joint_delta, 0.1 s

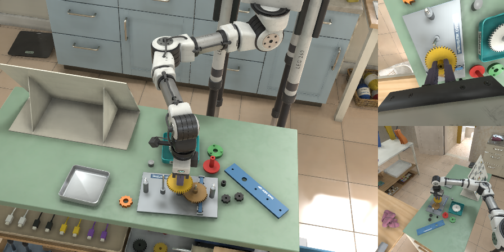R joints 62 88 -85 90 87 -95 -71, 774 -165 947, 0 -1 -100, -99 -16 0, 15. Torso joints 673. Base. Camera 1568 -28 2008, -69 -11 -72, -21 98 6

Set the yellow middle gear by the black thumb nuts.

R495533526494533473502485 B500500500
